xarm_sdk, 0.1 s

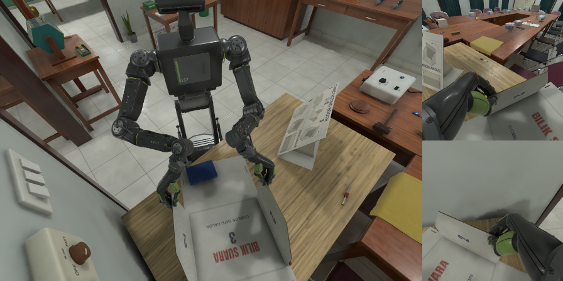R 635 -188 212, 61 14 -78, 10 -99 -11, 0, tips 18 48 120, 21 59 125, 4 59 124, -13 58 122, -28 58 109. L 637 169 213, 60 -12 -79, -8 -99 8, 0, tips 18 -46 120, 20 -58 125, 5 -58 124, -13 -58 122, -28 -57 110. Base. Camera 907 -74 939, -59 10 -80, 22 97 -5
right.set_servo_cartesian([635.1, -188.4, 212.1, -172.1, -38.1, 0.6])
right.set_gripper_position(0)
right.move_thumb(17.8, 47.5, 119.8)
right.move_index(21.0, 59.2, 125.3)
right.move_middle(4.4, 58.5, 123.8)
right.move_ring(-12.7, 57.7, 122.3)
right.move_little(-27.9, 57.8, 109.2)
left.set_servo_cartesian([637.2, 168.7, 213.2, 174.0, -37.4, -1.1])
left.set_gripper_position(0)
left.move_thumb(17.6, -46.1, 120.1)
left.move_index(20.0, -58.2, 124.7)
left.move_middle(5.2, -58.3, 123.7)
left.move_ring(-12.5, -58.3, 122.3)
left.move_little(-27.6, -57.5, 109.7)
base.move(0.0, 0.0, 0.0)

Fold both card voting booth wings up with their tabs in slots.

right.set_servo_cartesian([592.2, -177.3, 203.8, -171.7, -41.5, 0.3])
right.move_thumb(20.1, 74.4, 102.3)
right.move_index(19.5, 34.4, 113.8)
right.move_middle(4.7, 47.7, 118.6)
right.move_ring(-12.3, 54.3, 121.1)
left.set_servo_cartesian([595.3, 157.0, 202.1, 173.2, -40.8, -0.3])
left.move_thumb(19.5, -76.6, 99.9)
left.move_index(19.6, -35.4, 113.7)
left.move_middle(5.1, -45.4, 116.9)
left.move_ring(-12.1, -53.6, 120.8)
left.move_little(-27.9, -56.2, 109.4)
base.move(-0.1, 0.1, 0.0)
